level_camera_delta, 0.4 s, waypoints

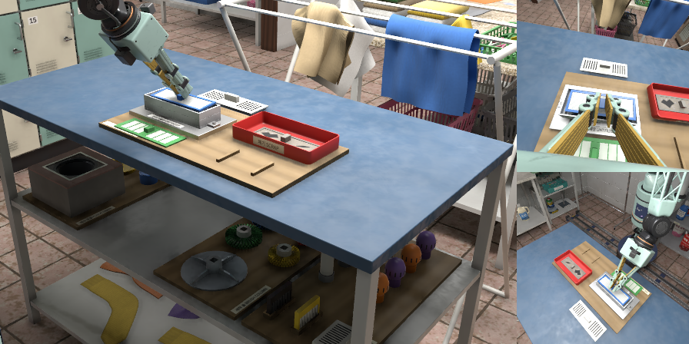R -189 546 1527, 43 77 47, 76 -3 -65, 13. Camera 645, 0 45 89, 100 0 0

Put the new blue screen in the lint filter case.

R497515500500500500487
